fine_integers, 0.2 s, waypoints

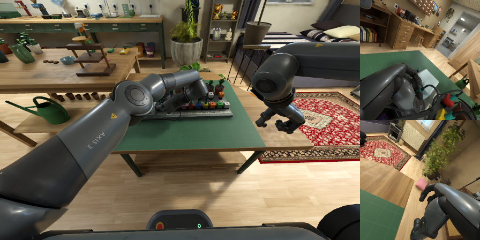R 391 -338 137, -1 0 -100, -20 -98 0, 28, tips 17 16 108, 27 77 109, 6 44 75, -13 40 67. L 628 95 61, 57 67 -47, 81 -55 20, 0, tips 16 -34 107, 25 -55 109, 6 -45 63, -14 -43 56. Base. Head -1 47. Camera 129 -2 472, 68 -2 -74, -3 -100 0
39082,-33847,13704,31254,-3168,-152,2763,1741,1628,10791,2673,7681,10873,560,4400,7478,-1309,4006,6669,62793,9526,6123,-20893,-12802,-13913,0,1603,-3365,10736,2464,-5500,10948,560,-4500,6290,-1358,-4292,5590,0,0,0,-259,8275

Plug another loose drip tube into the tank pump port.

39115,-33818,13786,31225,-3425,-145,2724,1749,1629,10816,2637,7680,10837,560,4392,7456,-1337,3957,6680,62618,9367,5483,-20921,-12645,-13990,54,1812,-4360,10337,2364,-4500,10348,560,-4502,6281,-1347,-4297,5583,-55,0,-4,-259,8275
